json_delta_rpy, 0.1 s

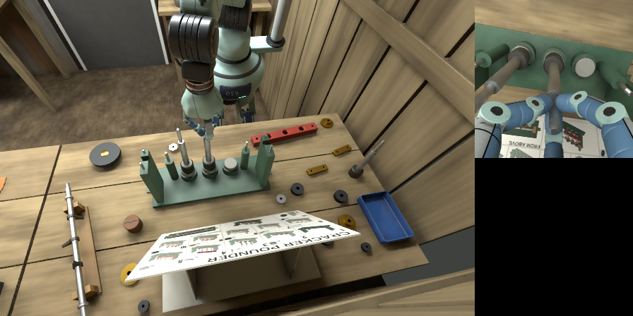R 467 -165 221, 0 0 -100, 33 94 0, 4, tips 0 -10 146, 9 5 146, -9 5 146. Base. Camera 872 -172 685, -55 13 -82, 18 98 4

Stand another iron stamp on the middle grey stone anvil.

{"arm": {"position": {"x": 0.0, "y": -0.1, "z": -1.5}, "grip": 0.00, "thumb": {"thumb_x": 0.0, "thumb_y": -6.1, "thumb_z": 3.9}, "index": {"index_x": 8.6, "index_y": 3.8, "index_z": 5.9}, "middle": {"middle_x": -8.9, "middle_y": 4.6, "middle_z": 6.1}}}
